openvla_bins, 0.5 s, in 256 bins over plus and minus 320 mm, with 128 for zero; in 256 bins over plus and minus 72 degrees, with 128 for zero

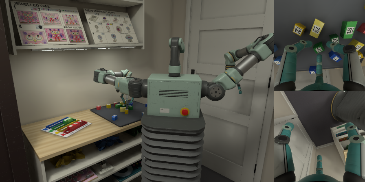R 626 4 1345, 1 97 25, -98 -4 19, 142, tips 0 -82 147, 71 41 147, -71 41 147. L -80 97 1664, 1 97 25, -88 -11 46, 46, tips 0 31 146, 27 -15 147, -27 -15 147. Base. Camera 584, -1 -97 -25

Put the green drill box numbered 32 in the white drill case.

128 128 128 128 128 128 255 128 128 128 128 128 128 128 128 128 132 129 131 128 132 129 83 128 128 128 128 128 128 128 128 128 128 128 128
